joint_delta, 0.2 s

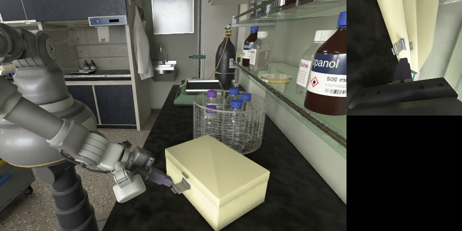R joints 65 79 40 118 -42 -22 31, 507 -75 114, 69 41 -60, 40 46 79, 0. Torso joints 280. Camera 680 -485 489, -31 87 -37, 95 32 -4

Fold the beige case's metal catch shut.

R500504498498498499499501
